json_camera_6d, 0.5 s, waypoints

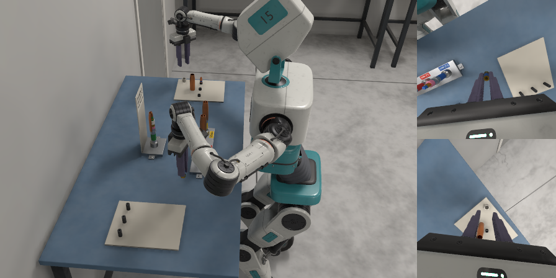R -129 -393 2180, -1 78 62, 79 -37 49, 35. L -93 115 1535, -1 79 61, -36 57 -74, 15. Base. Camera 2008, 1 -78 -62
{"right": {"position": [-0.129, -0.393, 2.180], "rotation": [-0.612, -0.496, 0.616, 0.791, -0.371, 0.486], "gripper": 0.035}, "left": {"position": [-0.093, 0.115, 1.535], "rotation": [0.933, 0.231, -0.276, -0.359, 0.569, -0.740], "gripper": 0.015}, "base": [0.000, 0.000, 0.000]}

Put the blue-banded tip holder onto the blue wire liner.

{"right": {"position": [-0.128, -0.393, 2.180], "rotation": [-0.612, -0.496, 0.616, 0.791, -0.371, 0.487], "gripper": 0.035}, "left": {"position": [-0.051, 0.016, 1.589], "rotation": [0.996, -0.047, 0.072, 0.086, 0.618, -0.781], "gripper": 0.000}, "base": [0.000, 0.000, 0.000]}
